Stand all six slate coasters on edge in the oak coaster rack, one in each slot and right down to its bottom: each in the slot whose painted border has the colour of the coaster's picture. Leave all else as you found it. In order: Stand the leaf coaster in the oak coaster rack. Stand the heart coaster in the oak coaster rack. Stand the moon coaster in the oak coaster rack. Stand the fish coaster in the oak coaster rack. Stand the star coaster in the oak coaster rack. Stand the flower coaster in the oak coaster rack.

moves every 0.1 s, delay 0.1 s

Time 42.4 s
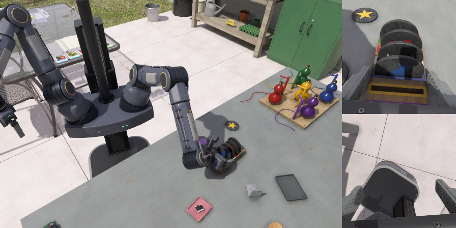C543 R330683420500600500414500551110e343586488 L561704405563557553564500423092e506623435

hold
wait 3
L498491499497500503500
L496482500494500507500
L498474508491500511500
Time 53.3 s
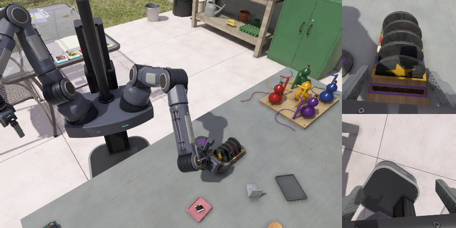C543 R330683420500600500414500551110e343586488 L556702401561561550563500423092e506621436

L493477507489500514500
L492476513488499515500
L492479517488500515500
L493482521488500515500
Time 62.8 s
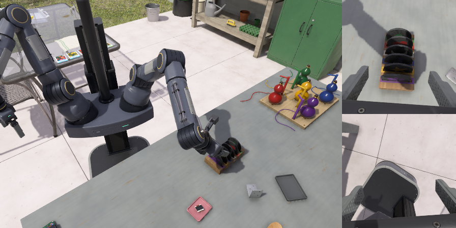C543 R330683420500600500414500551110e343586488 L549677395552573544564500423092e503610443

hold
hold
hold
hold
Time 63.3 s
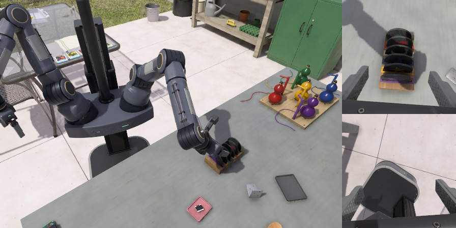C543 R330683420500600500414500551110e343586488 L549677395552573544564500423092e502610443

done
